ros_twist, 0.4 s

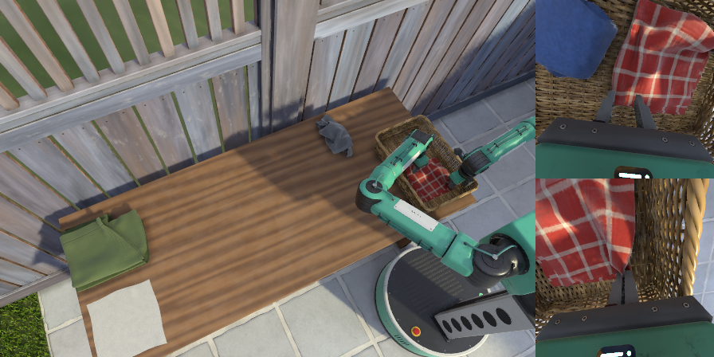R 399 -74 841, -1 1 -100, 0 -100 -1, 2. L 546 39 847, -14 -13 -98, -99 -1 14, 33. Base. Camera 136 956 2326, 39 -19 -90, -43 -90 1

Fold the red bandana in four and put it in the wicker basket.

right_twist: {linear: {x: 0.000, y: 0.000, z: 0.001}, angular: {x: 0.00, y: 0.00, z: 0.00}}
right_gripper: {position: 0.002}
left_twist: {linear: {x: 0.003, y: 0.003, z: 0.103}, angular: {x: 0.00, y: 0.00, z: 0.00}}
left_gripper: {position: 0.036}
cmd_vel: {linear: {x: 0.000, y: 0.000}, angular: {z: 0.000}}
